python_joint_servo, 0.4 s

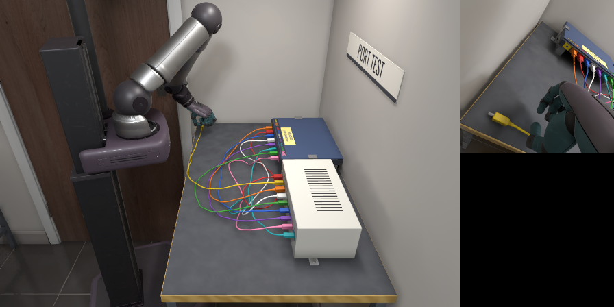R joints -23 55 47 121 81 -70 -22, 328 295 32, 3 6 -100, 95 -32 0, 6, tips 17 32 107, 18 63 108, 6 43 74, -10 41 66, -22 39 59. Torso joints 696. Base. Camera 104 -1018 710, 21 82 -52, 97 -26 -1
arm.servo_j([-0.407, 0.968, 0.814, 2.112, 1.407, -1.216, -0.380])
arm.gripper.move(0.006)
arm.move_thumb(0.017, 0.032, 0.107)
arm.move_index(0.018, 0.063, 0.108)
arm.move_middle(0.006, 0.043, 0.074)
arm.move_ring(-0.010, 0.041, 0.066)
arm.move_little(-0.022, 0.039, 0.059)
torso.move(0.696)
base.move(0.000, 0.000, 0.000)

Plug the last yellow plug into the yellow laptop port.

arm.servo_j([-0.438, 0.979, 0.810, 2.125, 1.351, -1.201, -0.399])
arm.gripper.move(0.007)
arm.move_middle(0.006, 0.043, 0.075)
arm.move_little(-0.021, 0.039, 0.059)
